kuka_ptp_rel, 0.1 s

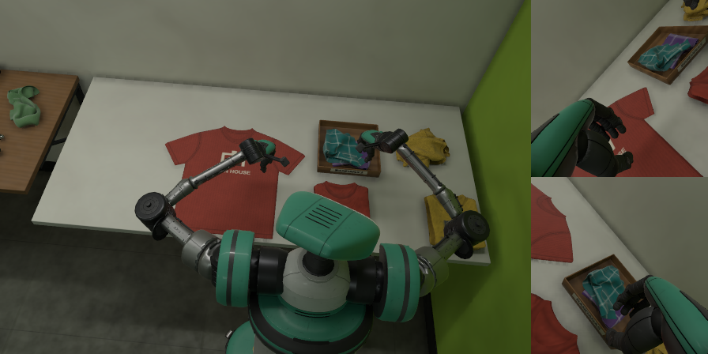R joints 81 52 -64 100 66 -70 26, 588 -178 982, 0 1 -100, 94 34 0, 28, tips 15 25 124, 21 68 125, 4 69 125, -13 69 121, -28 71 109. L joints 77 59 -62 120 60 -76 43, 510 159 980, 1 0 -100, -96 27 -1, 28, tips 15 -25 124, 21 -68 126, 4 -68 125, -12 -69 121, -28 -71 109. Torso joints 230. Base. Camera -430 110 2262, 57 3 -82, 9 -100 2

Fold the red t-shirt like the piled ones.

R: PTP_REL {A1 0.04, A2 -0.04, A3 -0.02, A4 0.07, A5 -0.06, A6 -0.07, A7 0.09}
R: GRIP(28.2)
L: PTP_REL {A1 -0.03, A2 0.13, A3 0.04, A4 0.08, A5 0.06, A6 0.06, A7 -0.02}
L: GRIP(28.1)
SET_base({forward -14.8, left 19.1, turn_left -0.06})
